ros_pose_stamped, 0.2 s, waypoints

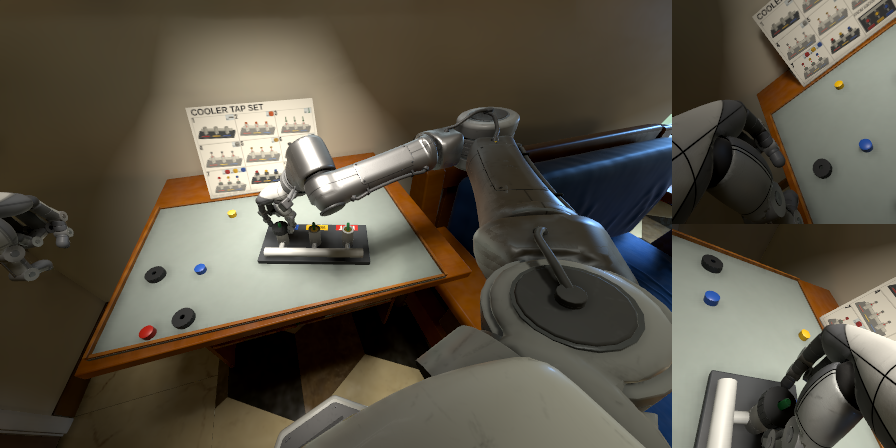R 563 -114 90, -1 -2 -100, 83 56 -1, 30, tips 13 18 133, 16 82 135, 7 47 71, -11 44 63. L 528 237 225, 0 0 -100, -97 26 0, 15, tips 16 -28 122, 18 -73 123, 7 -47 80, -11 -44 71. Base. Camera 126 -40 508, 62 -35 -70, -49 -87 0
right_pose: {position: {x: 0.5626, y: -0.1144, z: 0.0902}, orientation: {x: 0.468, y: 0.884, z: -0.009, w: 0.002}}
right_gripper: {position: 0.0298}
right_thumb: {thumb_x: 0.0133, thumb_y: 0.0183, thumb_z: 0.1335}
right_index: {index_x: 0.0160, index_y: 0.0818, index_z: 0.1355}
right_middle: {middle_x: 0.0071, middle_y: 0.0468, middle_z: 0.0713}
right_ring: {ring_x: -0.0105, ring_y: 0.0442, ring_z: 0.0634}
left_pose: {position: {x: 0.5275, y: 0.2369, z: 0.2253}, orientation: {x: 0.608, y: -0.794, z: 0.000, w: 0.001}}
left_gripper: {position: 0.0153}
left_thumb: {thumb_x: 0.0160, thumb_y: -0.0284, thumb_z: 0.1224}
left_index: {index_x: 0.0175, index_y: -0.0728, index_z: 0.1234}
left_middle: {middle_x: 0.0066, middle_y: -0.0470, middle_z: 0.0800}
left_ring: {ring_x: -0.0107, ring_y: -0.0435, ring_z: 0.0712}
base: {forward: 0.0000, left: 0.0000, turn_left: 0.000}

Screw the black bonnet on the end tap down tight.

right_pose: {position: {x: 0.5638, y: -0.1150, z: 0.0923}, orientation: {x: 0.113, y: 0.994, z: -0.003, w: 0.000}}
right_gripper: {position: 0.0288}
right_thumb: {thumb_x: 0.0135, thumb_y: 0.0188, thumb_z: 0.1335}
right_index: {index_x: 0.0160, index_y: 0.0812, index_z: 0.1355}
right_middle: {middle_x: 0.0071, middle_y: 0.0468, middle_z: 0.0781}
right_ring: {ring_x: -0.0105, ring_y: 0.0433, ring_z: 0.0706}
left_pose: {position: {x: 0.5283, y: 0.2371, z: 0.2250}, orientation: {x: 0.608, y: -0.794, z: 0.001, w: 0.000}}
left_gripper: {position: 0.0166}
left_thumb: {thumb_x: 0.0156, thumb_y: -0.0280, thumb_z: 0.1224}
left_index: {index_x: 0.0174, index_y: -0.0733, index_z: 0.1242}
left_middle: {middle_x: 0.0063, middle_y: -0.0473, middle_z: 0.0799}
left_ring: {ring_x: -0.0107, ring_y: -0.0434, ring_z: 0.0704}
base: {forward: 0.0000, left: -0.0006, turn_left: 0.000}
